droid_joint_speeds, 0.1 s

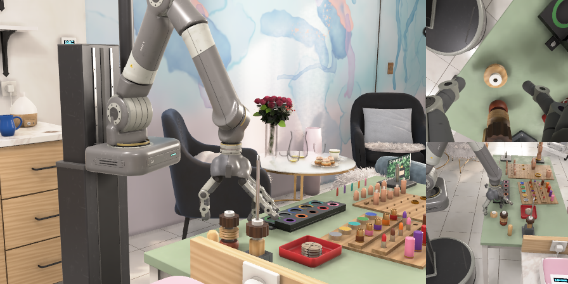R joints 13 22 2 129 -11 33 -36, 456 -76 63, 0 0 -100, 95 32 0, 104, tips 0 -70 176, 30 124 157, 0 58 178, -30 125 157. Torso joints 698. Base. Camera 1032 -1301 501, -45 88 -17, 89 46 0

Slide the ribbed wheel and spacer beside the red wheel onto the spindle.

[0.00, 0.00, 0.00, 0.00, 0.00, 0.00, 0.00, 0.43, 0.000, 0.026, 0.000, 0.000, 0.000, 0.000, 0.000, -0.039, -0.001, 0.000, 0.000, 0.000, 0.000, 0.000, 0.000, 0.00]
